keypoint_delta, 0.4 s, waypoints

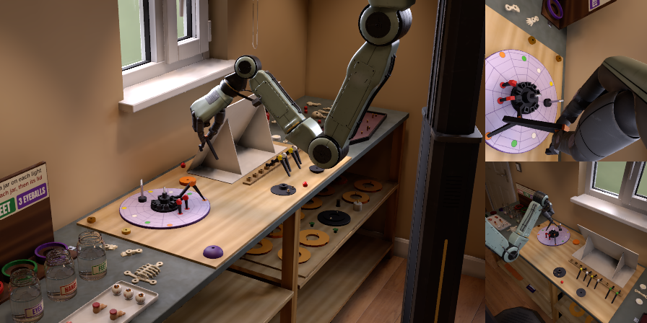R -111 734 2038, -14 91 38, -87 7 -48, 0, tips 20 44 148, 23 65 150, 8 54 76, -14 51 67. Base. Camera 979, 0 37 93, 100 -1 0

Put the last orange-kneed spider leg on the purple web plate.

R361502389542503488538505500t501509498i501490497m500500500r500500501 B500500500
